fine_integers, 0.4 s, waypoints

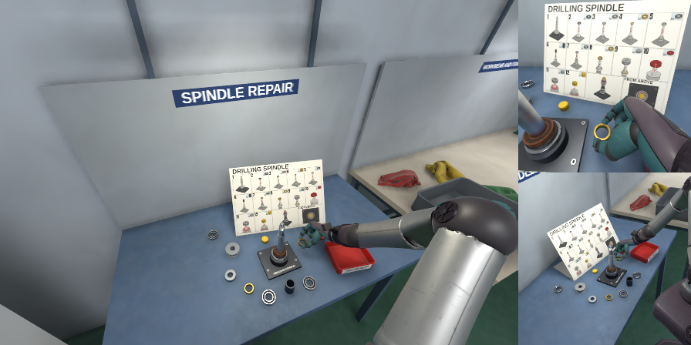R 560 26 51, -12 57 -81, 98 20 0, 17, tips 17 24 125, 15 67 125, 7 45 62, -10 43 56, -22 41 51. Base. Camera 30 160 765, 81 7 -58, 8 -100 0
56038,2566,5072,-16521,-20212,-5269,1662,1668,2442,12461,1469,6705,12526,680,4503,6241,-995,4307,5570,-2171,4147,5090,0,0,0

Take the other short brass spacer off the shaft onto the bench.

56002,1942,1338,-16730,-20155,-5249,129,1739,4160,12050,1810,4997,12040,681,4455,6267,-1027,4253,5579,-2115,4099,5140,-11,6,0
